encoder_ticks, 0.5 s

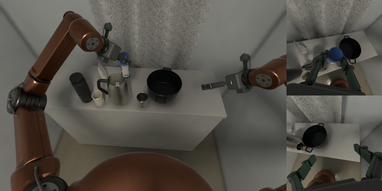R joints 45 83 -19 110 -93 77 16, 563 -318 292, 54 21 -82, 36 -93 0, 138. L joints 70 53 -26 97 -108 94 20, 633 137 355, 52 -29 -80, -49 -87 0, 46. Torso joints 472. Camera 76 5 847, 58 4 -81, 6 -100 0
2561,2991,1835,3296,990,2929,2227,138,2849,2646,1751,3156,823,3116,2273,46,472

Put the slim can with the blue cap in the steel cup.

2562,2991,1835,3296,991,2929,2227,138,2856,2538,1642,3250,689,3119,2504,37,472
